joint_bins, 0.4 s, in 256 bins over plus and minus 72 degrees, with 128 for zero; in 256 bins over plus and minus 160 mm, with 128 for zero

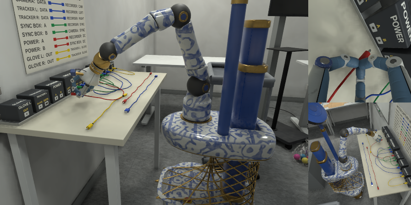R joints -43 16 -16 106 -33 27 116, 589 205 845, 64 -1 -77, 37 -87 32, 1, tips 0 -9 133, 5 3 131, -7 6 134. Torso joints 301. Base. Camera 74 1070 1156, 18 -92 -35, -98 -19 1

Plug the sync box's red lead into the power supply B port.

128 129 127 127 127 128 130 0 128 126 129 130 130 130 126 129 131 128 128 128 128
